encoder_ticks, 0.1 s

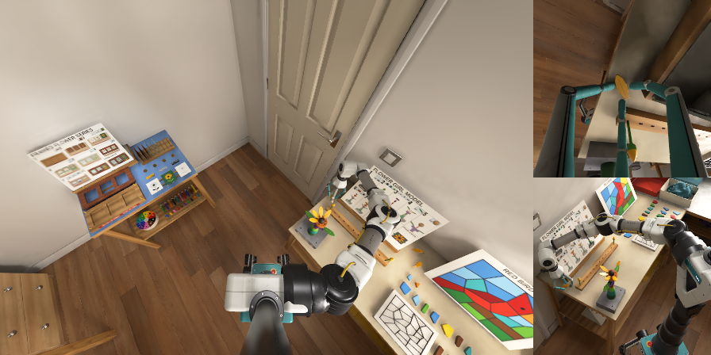R joints 66 51 -84 50 -93 83 -34, 543 -447 18, -22 2 -98, -82 -55 17, 34, tips 0 -23 200, 20 12 199, -20 12 199. Torso joints 418. Base. Camera 52 -10 1156, 49 1 -87, 2 -100 -1
2800,2623,1091,2618,993,2987,1662,34,0,-23,200,20,12,199,-20,12,199,418,0,0,2048

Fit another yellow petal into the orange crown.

2797,2623,1091,2619,992,2982,1663,34,0,-24,200,20,11,199,-20,11,199,418,0,0,2048
